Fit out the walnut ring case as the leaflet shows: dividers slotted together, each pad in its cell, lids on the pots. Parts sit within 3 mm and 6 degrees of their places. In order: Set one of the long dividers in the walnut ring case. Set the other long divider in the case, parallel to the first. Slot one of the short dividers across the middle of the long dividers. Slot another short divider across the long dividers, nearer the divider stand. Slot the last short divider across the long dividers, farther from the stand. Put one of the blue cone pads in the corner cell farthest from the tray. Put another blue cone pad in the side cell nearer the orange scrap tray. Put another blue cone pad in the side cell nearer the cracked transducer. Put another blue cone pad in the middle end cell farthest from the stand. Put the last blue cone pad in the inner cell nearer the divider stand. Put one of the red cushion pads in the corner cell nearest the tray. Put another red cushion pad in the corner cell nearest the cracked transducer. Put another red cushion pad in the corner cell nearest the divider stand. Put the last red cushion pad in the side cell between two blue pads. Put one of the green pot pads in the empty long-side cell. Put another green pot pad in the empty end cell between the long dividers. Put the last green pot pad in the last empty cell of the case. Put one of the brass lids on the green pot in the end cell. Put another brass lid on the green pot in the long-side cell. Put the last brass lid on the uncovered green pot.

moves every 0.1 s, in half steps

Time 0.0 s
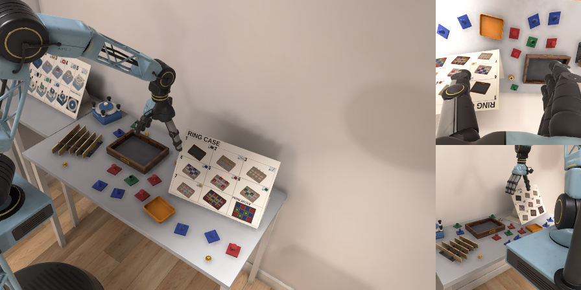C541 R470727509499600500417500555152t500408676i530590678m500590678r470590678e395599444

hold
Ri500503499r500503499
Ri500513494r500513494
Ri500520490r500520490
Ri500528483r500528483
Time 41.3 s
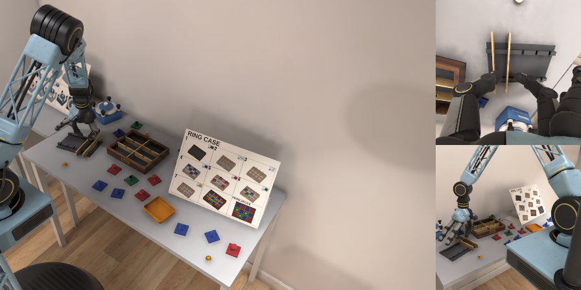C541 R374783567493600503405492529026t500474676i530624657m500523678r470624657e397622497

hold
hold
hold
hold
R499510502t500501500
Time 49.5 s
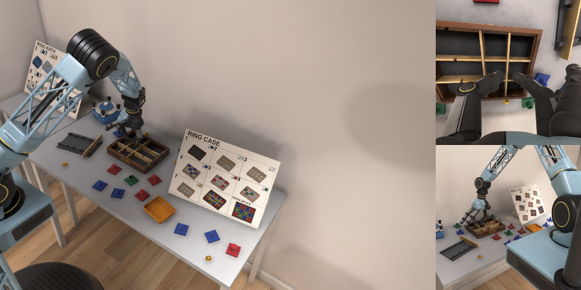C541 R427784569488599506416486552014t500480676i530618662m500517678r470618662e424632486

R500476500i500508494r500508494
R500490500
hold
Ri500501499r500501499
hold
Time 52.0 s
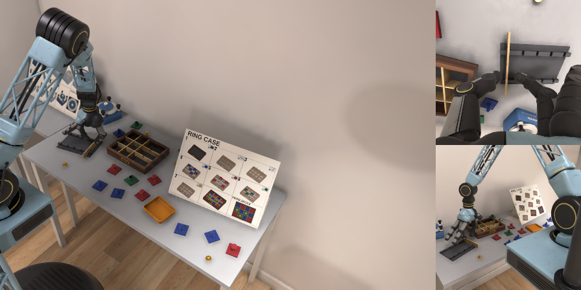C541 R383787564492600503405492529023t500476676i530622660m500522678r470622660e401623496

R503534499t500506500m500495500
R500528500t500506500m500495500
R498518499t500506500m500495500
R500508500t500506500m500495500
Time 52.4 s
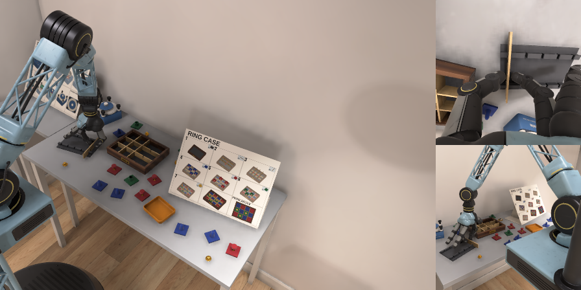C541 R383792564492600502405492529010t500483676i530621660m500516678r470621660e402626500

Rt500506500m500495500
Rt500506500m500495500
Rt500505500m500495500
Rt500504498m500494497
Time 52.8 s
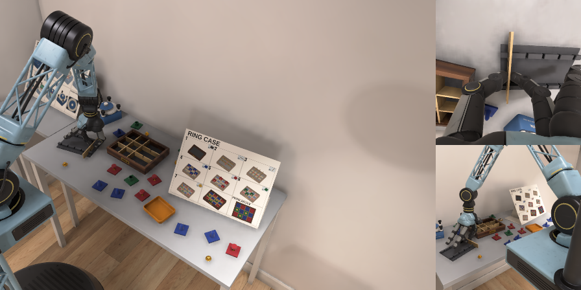C541 R383792564492600503405492529001t500488677i530621660m500512679r470621660e402626500

Rt500510495i500499500m500483492r500500499
Rt500516491i500496503m500474486r500496503
Rt500518491i500493505m500472485r500493505
Rt500518491i500494504m500472485r500494505
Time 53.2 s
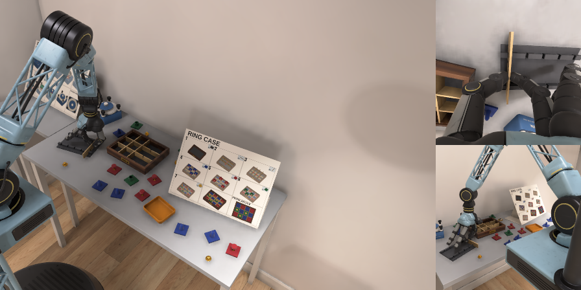C541 R383792564493600503405492529000t500490675i530613666m500511678r470614666e402626500

R500494500i500497502r500496503
R500480500i500499500
R505458497r500498501
R512436495500502500500
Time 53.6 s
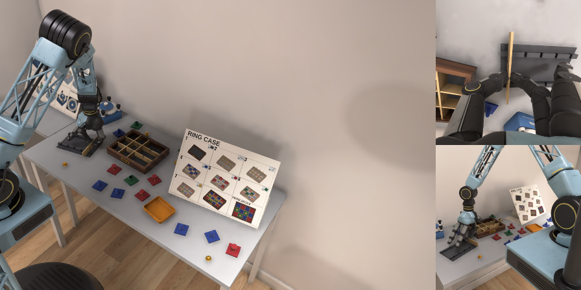C541 R383789564493600502405492529000t500490675i530604673m500510678r470609669e401624498

R539426495499504502500
R577432488497508501500i500505497r500496502
R612448484497512501500r500495503
R627466481497516501500r500495503
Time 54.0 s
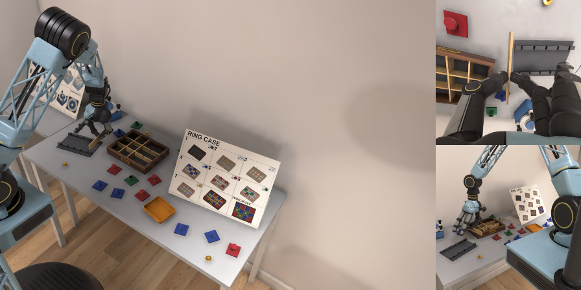C541 R397775562492600502406492534000t500490675i530605672m500510678r470605671e406618485

R632480480497516501500r500495503
R632492480497518501500
R634498481499516502500
R634504481499516502500
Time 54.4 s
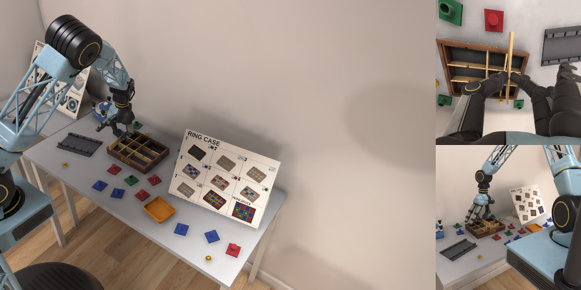C541 R423773558491600502411491545000t500490675i530608670m500510678r470601674e416621477

R627514481497514501500e560532477
R617522482498512499500
R590528486500510500500
R557532492501506498500
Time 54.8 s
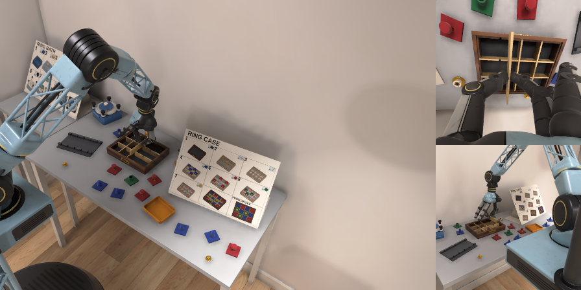C541 R446777554490599502415490552000t500490675i530608670m500510678r470601674e428628473

R526526498
R506514500
hold
hold
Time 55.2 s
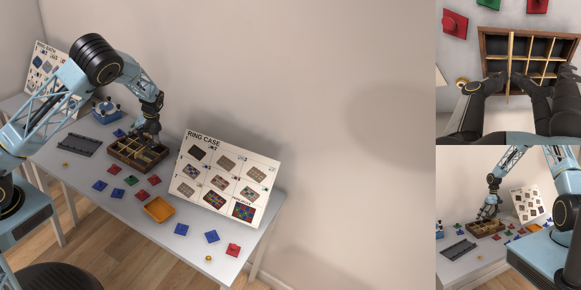C541 R450780554491600502416491553000t500490675i530608670m500510678r470601674e430630474

hold
hold
hold
R501510498501500504500
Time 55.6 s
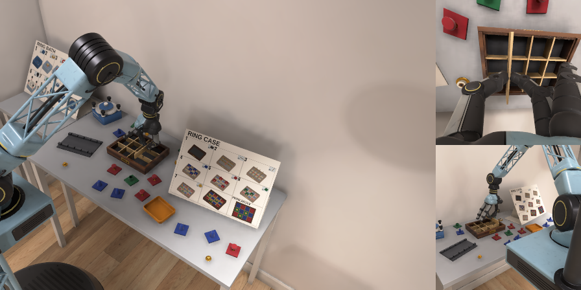C541 R449780554491600502416491553000t500490675i530608670m500510678r470601674e429630474

R503518499501500509500
R503522497
R503518499
R501510504
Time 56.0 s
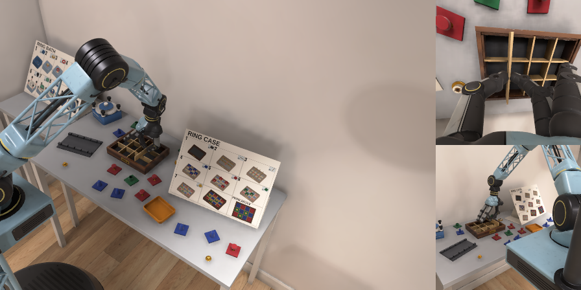C541 R450784554487599503416487553000t500490675i530608670m500510678r470601674e433633474

R504504508
R505502506503502499500
R500504500505500497500
R499504497505500497500
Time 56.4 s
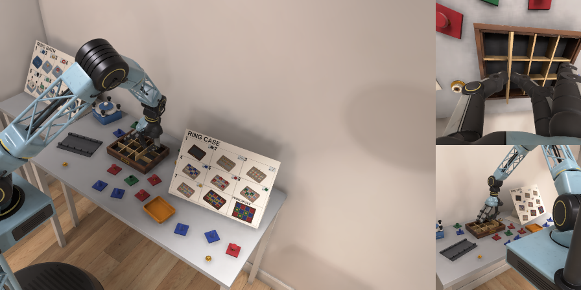C541 R450785554488599504416487553000t500490675i530608670m500510678r470601674e433634474

R501504498
R501504498
R500506500
R501506498
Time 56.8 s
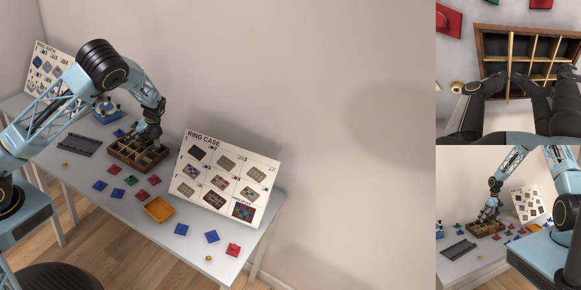C541 R450786554488599505416487553000t500490675i530608670m500510678r470601674e434634474

R503504499
R498502499
R495502503
R495504503
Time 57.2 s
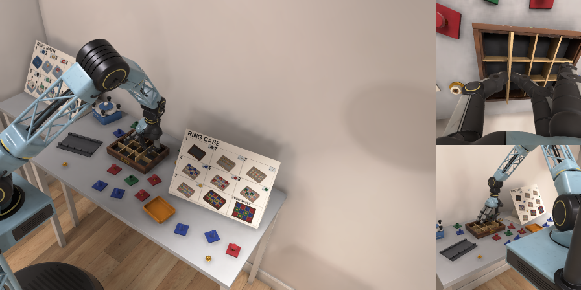C541 R450786554488599505416487553000t500490675i530608670m500510678r470601674e434634474

R500504500
hold
hold
R500500500
hold
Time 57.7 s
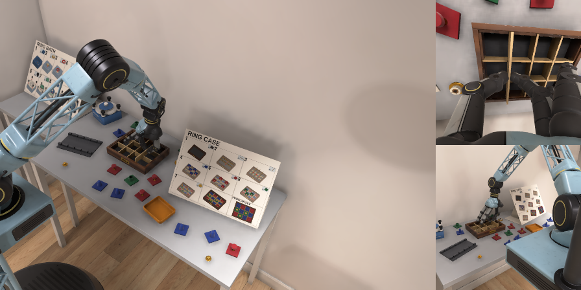C541 R450787554488599505416487553000t500490675i530608670m500510678r470601674e434634474

hold
Ri500504497r500508495
Rr500511493
Ri500504497r500511493
Ri500504497r500511493
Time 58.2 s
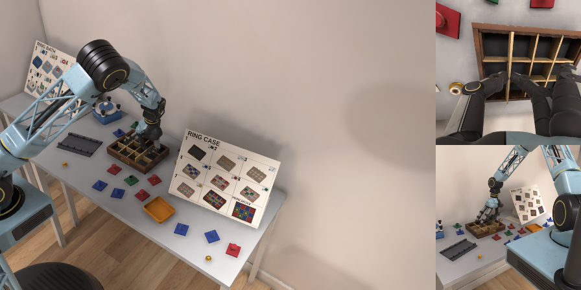C541 R450787554488599505416487553000t500490675i530608670m500510678r470610669e434634474

Rr500511492
Rr500509493
hold
hold
hold
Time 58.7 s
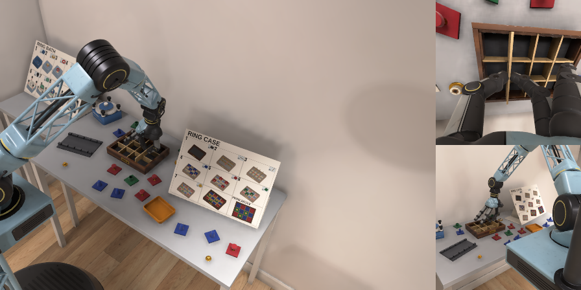C541 R450787554488599505416487553000t500490675i530608670m500510678r470620661e434634474

R500506500
R500512500
R500514500
R500512500
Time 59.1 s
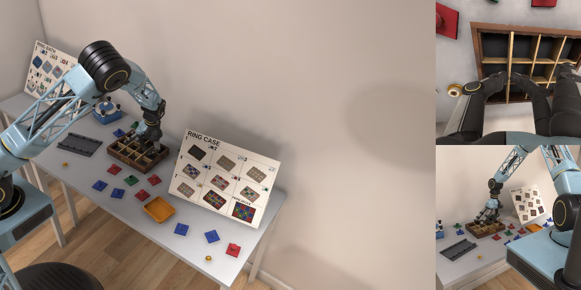C541 R450789554488599505416487553000t500490675i530608670m500510678r470620661e435635475

R500514500
R500518500
R500516500
R500510500
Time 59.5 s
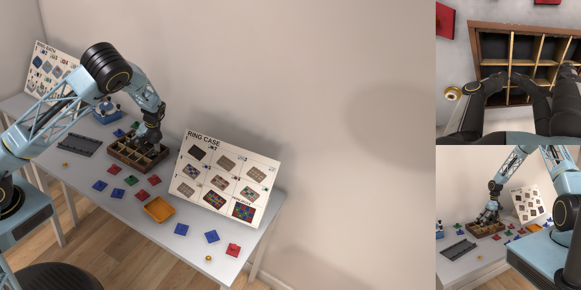C541 R450792554488599505416487553000t500490675i530608670m500510678r470620661e435637476

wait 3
Rt500509496i500502498m500485494r500502498
Rt500501500i500501500m500499500r500501500
R500498500t500499500m500501500r500501500
Ri500502499
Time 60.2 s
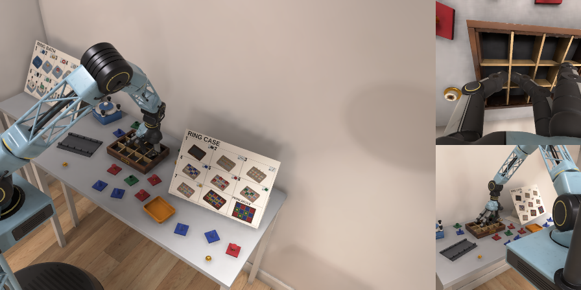C541 R450792554488599505416487553001t500488676i530608670m500512679r470621661e436637476

Rt500499499m500500499
R500498500i500499501m500500499
R500494500t500495499i500501500m500504499
R500486500t500493500i500508494m500505500r500504496
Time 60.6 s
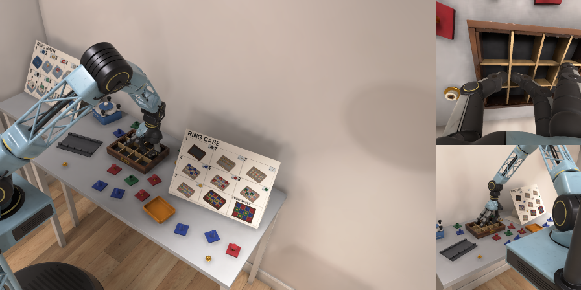C541 R450792554488599505416487553004t500487675i530609670m500514678r470618663e435637476

R501472498i500512491r500505495
R501462498t500497501i500510492m500501501r500505496
R500456500i500505496r500508493
R500462500i500505496
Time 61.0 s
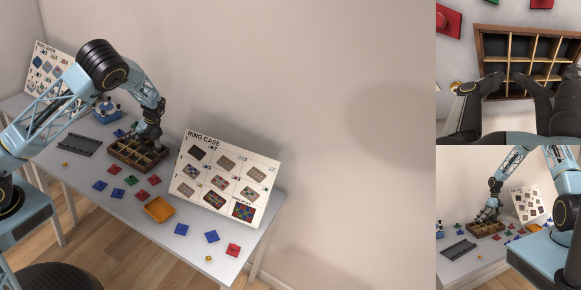C541 R450785554488599505416487553013t500481676i530617664m500517678r470621661e433633474

R500476500i500509492r500504496
R501490498500500500500i500508493r500502498
Rr500502498
Rr500504496
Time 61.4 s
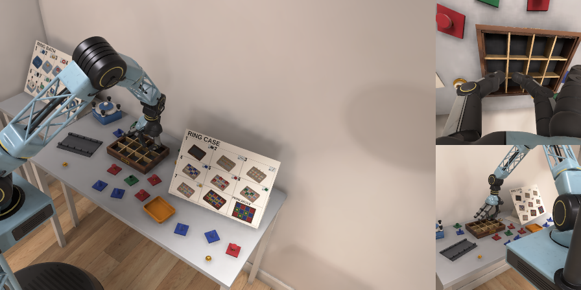C541 R450782554488599505416487553012t500481676i530623659m500517678r470622659e432631472

hold
R494492506500498500500t500497500m500503500
R483476516500496500500t500493500i500502498m500506500
R465464533498488499500t500490500m500510500
R444466554496476499500
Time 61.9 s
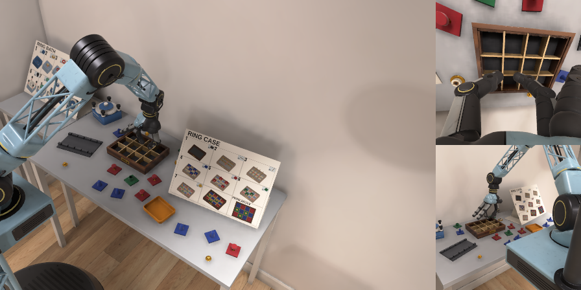C541 R447778557488599505414487550023t500476676i530623659m500522678r470622659e430630473

R425476573494466498500i500503497
R416486583492458498500
R411492585490454497500
R408500587490452497500t500499500
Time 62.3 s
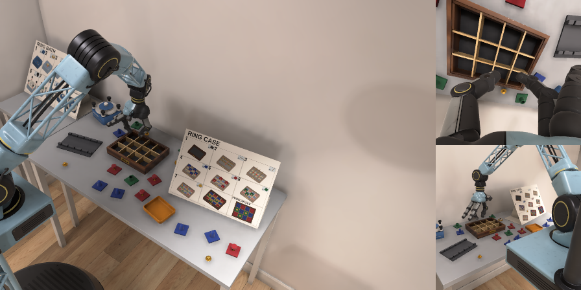C541 R431774572489599497404491525033t500471676i530622659m500527678r470622659e425633486

R409508585492452498500
R411516584493454496500
R420526576495460494500
R432538565497468495500
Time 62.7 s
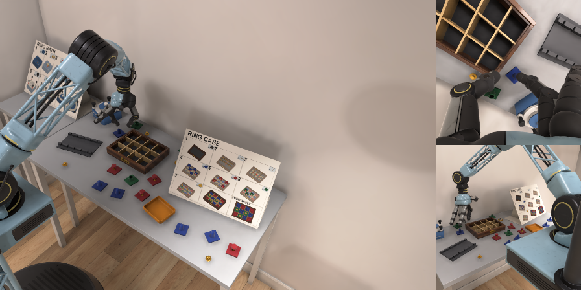C541 R414777589494599489400494494033t500471676i530622659m500527678r470622659e418641503

R453540544499480497500
R476536524498490499500e499534531
R491526508
hold
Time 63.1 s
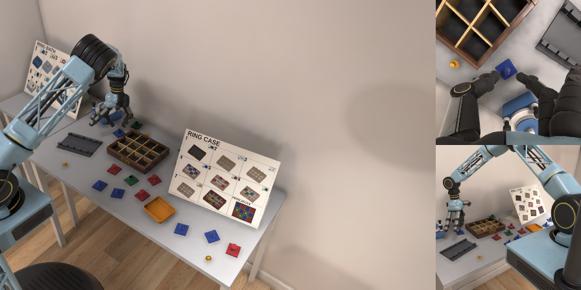C541 R407785595497599486401494484033t500471676i530622659m500527678r470622659e417648511

hold
hold
hold
R501510503502510501500t500502500i500502498m500497500r500503498
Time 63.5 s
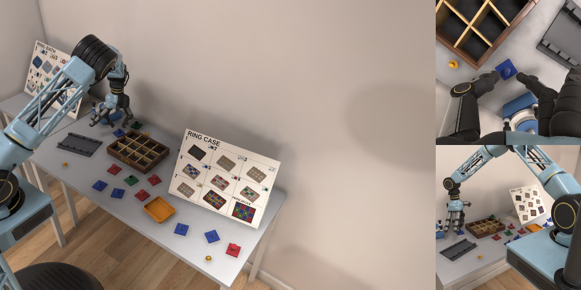C541 R407785595497599487401494484033t500471676i530622659m500527678r470622659e417648511

R503520503502520501500t500506500m500494500
R503530503500522500500
R501532503500518500500t500505500m500494500
R500528500500512500500t500505500m500494500
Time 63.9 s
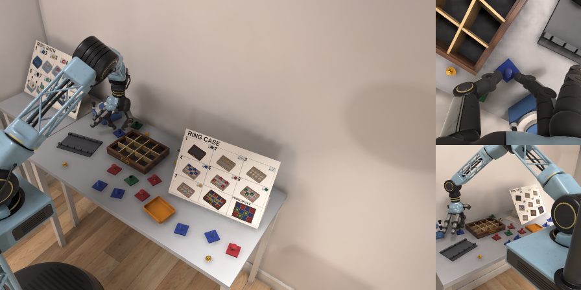C541 R407790596495599488400494497022t500476676i530621660m500521678r470624657e417651513

R500518500t500505500m500494500
R500508500t500505500m500494500
R500502500t500505500m500494500
Rt500505500m500494500
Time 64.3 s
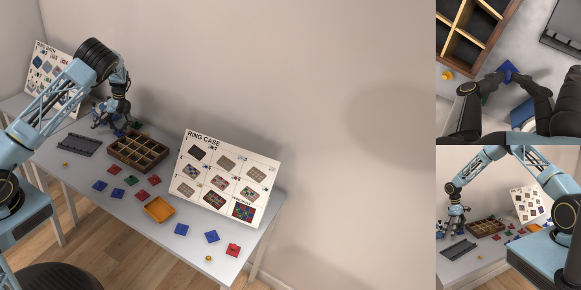C541 R407793596495599488400494500011t500481676i530621660m500515679r470624657e417652513

Rt500502499m500496498
Rt500505497i500501499m500491495r500496504
Rt500508496i500496503m500486493r500493506
Ri500493506r500493506
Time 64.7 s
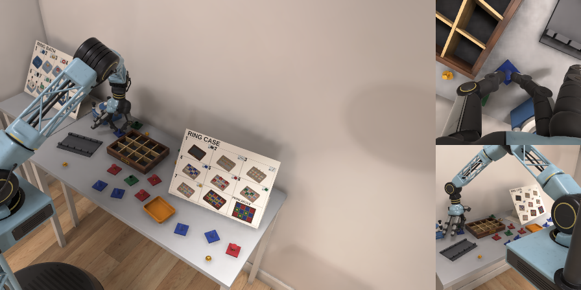C541 R408793596495599488400494500010t500481676i530621661m500514678r470623658e417652513

Ri500492506r500492506
Rt500508497i500494504r500492506
R500490500r500492506
R500474500i500495503r500492505
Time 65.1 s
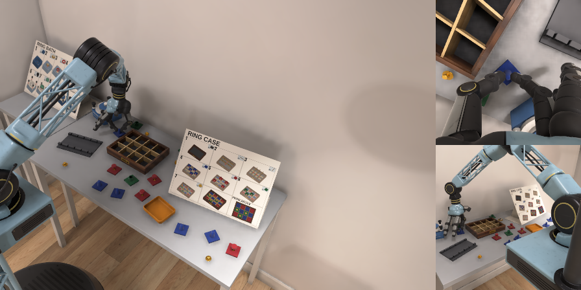C541 R408792596495599488400494500009t500482675i530610669m500514678r470612667e417652513

R508452496504496499500i500494504r500492505
R519436487508490500500i500493504r500492505
R540434473513484500500r500492505
R564446457516478501500
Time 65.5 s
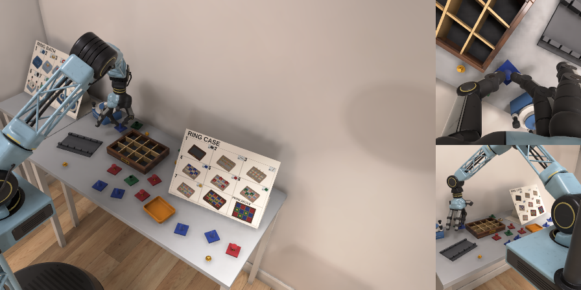C541 R411781593495600493400495493009t500482675i530603673m500514678r470603673e418643505

R574466452518478503500i500497501r500497501
R574488452516480503500i500497502
R558506461511486504500i500496502r500499500
R539516474506492502500r500497501
